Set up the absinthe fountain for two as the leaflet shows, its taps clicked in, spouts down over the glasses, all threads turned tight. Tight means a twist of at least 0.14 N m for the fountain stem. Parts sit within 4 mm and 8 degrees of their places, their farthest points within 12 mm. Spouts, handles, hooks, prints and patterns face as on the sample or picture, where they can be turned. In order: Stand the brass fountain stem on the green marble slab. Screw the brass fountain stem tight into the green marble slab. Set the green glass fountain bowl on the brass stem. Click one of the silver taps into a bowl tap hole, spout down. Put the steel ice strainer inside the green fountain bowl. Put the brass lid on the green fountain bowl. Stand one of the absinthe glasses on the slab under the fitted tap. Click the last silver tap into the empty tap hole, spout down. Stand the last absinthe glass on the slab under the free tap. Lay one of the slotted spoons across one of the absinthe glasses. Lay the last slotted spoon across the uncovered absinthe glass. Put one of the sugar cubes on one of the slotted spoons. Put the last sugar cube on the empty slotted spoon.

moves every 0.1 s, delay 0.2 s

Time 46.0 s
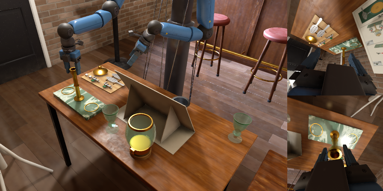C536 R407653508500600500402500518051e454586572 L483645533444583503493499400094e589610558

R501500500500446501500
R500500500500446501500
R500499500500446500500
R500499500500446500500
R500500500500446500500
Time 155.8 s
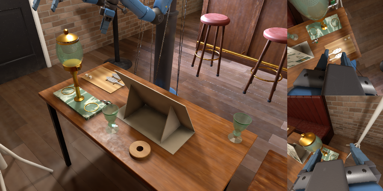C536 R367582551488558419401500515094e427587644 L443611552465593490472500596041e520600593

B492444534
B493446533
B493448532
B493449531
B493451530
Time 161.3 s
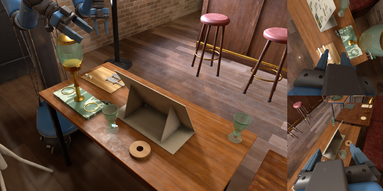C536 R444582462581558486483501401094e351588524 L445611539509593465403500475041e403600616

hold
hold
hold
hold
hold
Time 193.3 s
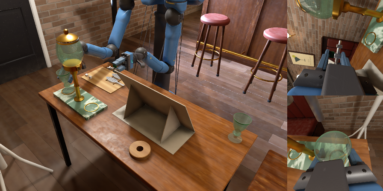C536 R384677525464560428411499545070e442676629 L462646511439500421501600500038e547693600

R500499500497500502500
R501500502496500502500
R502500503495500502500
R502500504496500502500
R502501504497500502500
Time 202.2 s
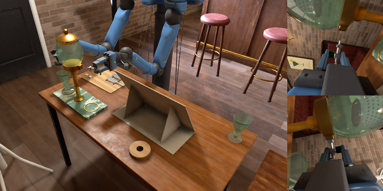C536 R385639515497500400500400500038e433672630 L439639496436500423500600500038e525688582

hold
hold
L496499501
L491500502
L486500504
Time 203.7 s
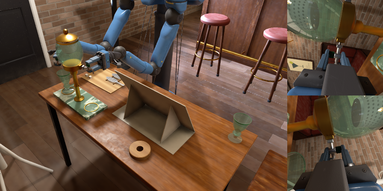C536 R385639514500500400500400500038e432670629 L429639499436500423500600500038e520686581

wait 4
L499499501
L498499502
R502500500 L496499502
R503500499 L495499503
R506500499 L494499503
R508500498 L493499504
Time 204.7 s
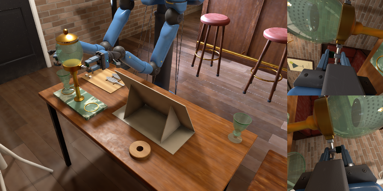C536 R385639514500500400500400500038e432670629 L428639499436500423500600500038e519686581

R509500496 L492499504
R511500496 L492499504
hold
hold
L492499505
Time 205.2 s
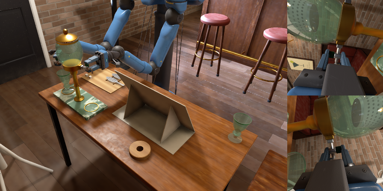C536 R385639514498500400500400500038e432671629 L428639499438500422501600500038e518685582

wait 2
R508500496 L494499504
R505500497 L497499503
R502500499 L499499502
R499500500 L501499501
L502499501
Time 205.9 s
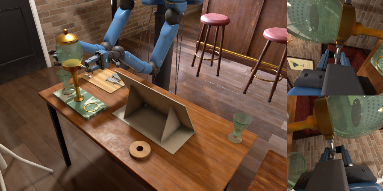C536 R385639514499500400500400500038e432671629 L428639499437500422500600500038e518685582

hold
hold
L500499500500500500524
R501500501
hold
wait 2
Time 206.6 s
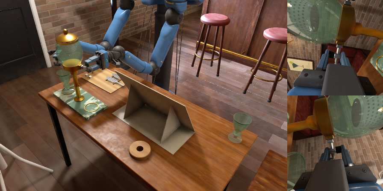C536 R385639514500500400499400500038e432670629 L428639500436500423500600500038e519686582

L500500500
hold
hold
L503500504
L507499509
L512499515
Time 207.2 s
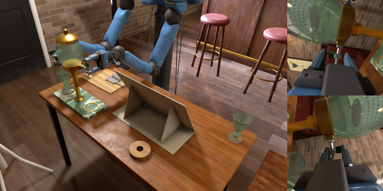C536 R385639514500500400500400500038e432671629 L428639500436500423500600500062e519685581

L517499521
L521500525
L523499525
R501500501500500500500 L524499516500498500500
R501500503500502500500 L524499503500496500500
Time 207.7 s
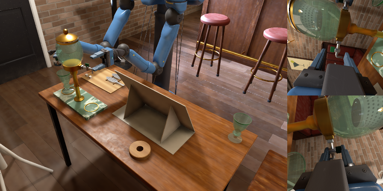C536 R385639514500500400500400500038e432671629 L435639509436500423500600500062e525689587

R502500505500506500500 L526498488500494500500
R503500507500508500500 L529497476500492500500
R504500508500510500500 L527497474500493500500
R504500508501511500500 L523498477500494500500
R505500509501511500500 L517498484500495500500
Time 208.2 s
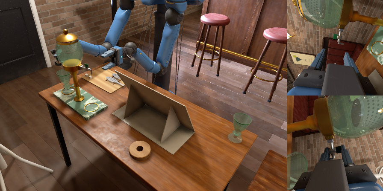C536 R385639516491500400499400500038e435673631 L449638508443500418500600500062e532691590

R505500509500511500500 L511499491500497500500
R505500508500510500500 L505499497
R504500507500509500500 L501499499
R503500505500506500500
R502499503500503500500
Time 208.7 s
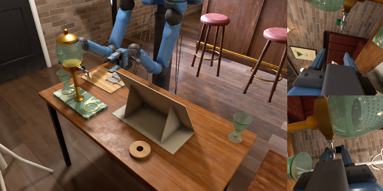C536 R388639520470500405500400500038e443679634 L458637500449500414500600500062e533691589

hold
R501499501500500500500
hold
hold
R501499501500500500524
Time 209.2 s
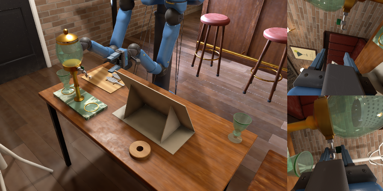C536 R388639522463500407500400500038e446680635 L457637500449500414500600500062e533691589

hold
hold
hold
R500500500
hold
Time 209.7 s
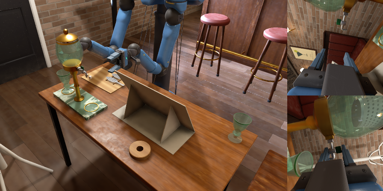C536 R389639522463500407500400500049e446680635 L457637500449500414500600500062e533691589

hold
hold
R502499505 L504500500501498501532
R505499512 L509498499502496502500
R509500522 L513493501503492502500
R511500531 L515487505505489503500
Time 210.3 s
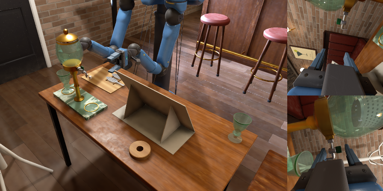C536 R389639522463500407500400500062e446680635 L458637500450500414500600501062e533691589

R508500537501502500500 L512479510507486504500
R502499541502504500500 L509474514507484505500
R490499545502507500500 L505472517507483505500
R480499547502508500500 L502471518506483505500
R477499549501509500500 L501470518506483505500
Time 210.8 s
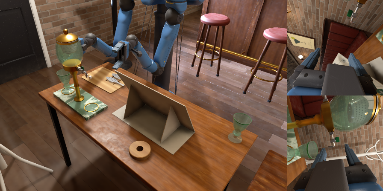C536 R393639540460502408500400498062e451687647 L465629504469507405492599510094e524688586

R477498549500509500500 L502469518506482506500
R480498544499508500500 L504468517505482506500
R483498536498507501500 L507469514504484506500
R488498524498505501500 L515476505504485505500
R493498514498503500500 L524486495503486505500
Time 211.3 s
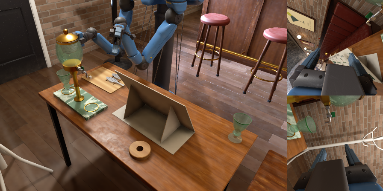C536 R381638566446503416499400497062e454690658 L466612514501516401477596515094e498675583

R497499506 L533498486502485506500
R500500502 L539508480502483507500
L541514477502483507500
L541518477502483508500
L543520476501483509500
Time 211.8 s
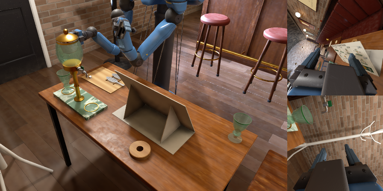C536 R378638574442500418500400500062e455691662 L481607510527523407462592512094e491668577

L544521476500484509500
L545523475500485510500
L545523475499486510500
L545523476499487510500
L544523477498489511500
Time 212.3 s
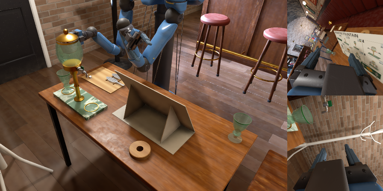C536 R378638574442500418500400500062e455691662 L504618497550531419445583498094e503672566

L544523477498490511500
L544523478498491511500
L544522478497492512500
L545522478497494512500
L545522478498495512500
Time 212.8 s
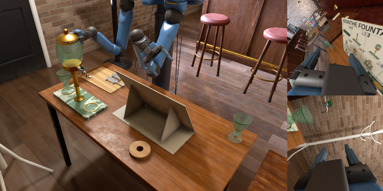C536 R378638574442500418500400500062e455691662 L529631483559540430431570482094e519676559

L545522479498495513500
L545521479497496513500
L545521480497497513500
L545520480498498513500
L546519481498499512500
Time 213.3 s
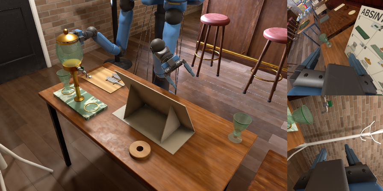C536 R378638574442500418500400500062e455691662 L555644471555551434419550471094e535679555

L546519482498499512500
L546519482499500513500
L547518482499500513500
L548517483499500513500
L548516485499501512500
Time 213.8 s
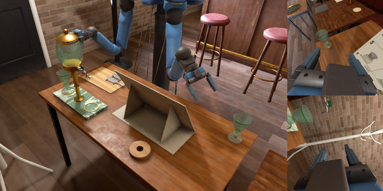C536 R378638574442500418500400500062e455691662 L580655460543561433410528467094e552679553

L547515486500502512500
L543514488500502511500
L536512490500501509500
L524510493500501506500
L513507495500501503500
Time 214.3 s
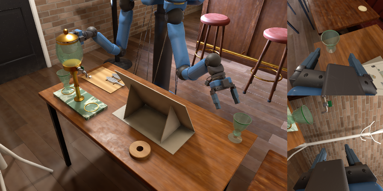C536 R378638574442500418500400500062e455691662 L606665452527569433405506468094e569674550

L506503497
hold
hold
hold
hold
hold
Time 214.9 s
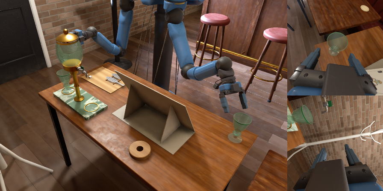C536 R378638574442500418500400500062e455691662 L614668450522570432405500469094e574672549

hold
L499500500
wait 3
L500503498
L500508494
L501515489
L503519485501499500500
L504520483
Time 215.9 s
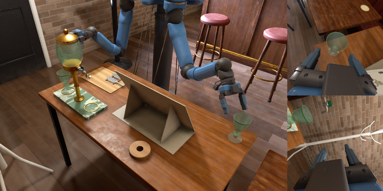C536 R378638574442500418500400500062e455691662 L613670449522570432405500469094e573672549

L505519482500500500500
L506516484
L505512488
L503509492
L501506494
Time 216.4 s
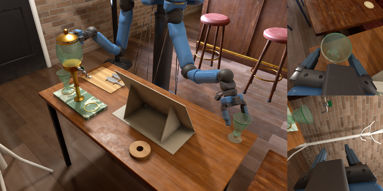C536 R378638574442500418500400500062e455691662 L616680439522571433405500469094e574670546

hold
hold
L501499500500500500467
hold
hold
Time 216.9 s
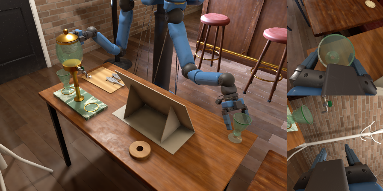C536 R378638574442500418500400500062e455691662 L616683437522571433405500469094e574669545

hold
hold
hold
hold
hold
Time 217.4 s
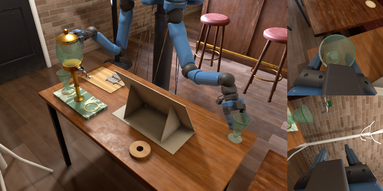C536 R378638574442500418500400500062e455691662 L617683437522571433405500469066e574669545

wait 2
L500494500
L500487501
L501476501
L500468504
L492466508499500500500
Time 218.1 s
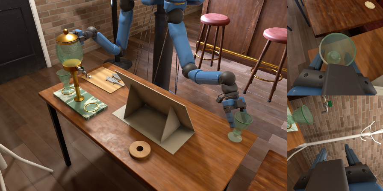C536 R378638573442500418500400500062e455691662 L617680437522571433405500469065e574668545

L483468512
L471469516498501499500
L463468519498501499500
L459470521498501499500
L457472522497501499500
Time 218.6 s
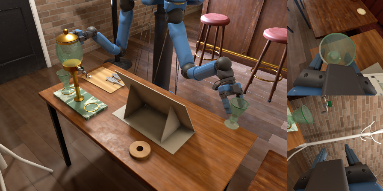C536 R378638573442500418500400500062e455691662 L607662443522569432405500469065e573668543

L456473523497501499500
L456474523497502499500
L456475522496502499500
L455477523495502498500
L455477523495502498500
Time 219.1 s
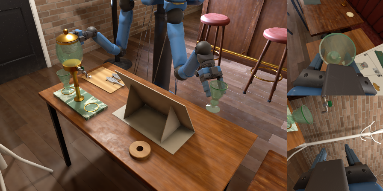C536 R378638573442500418500400500062e455691662 L584647455522565427404501472065e562672545

L455478523495502498500
L454480524495503498500
L454481525494503497500
L454481525494503497500
L453482525494503497500
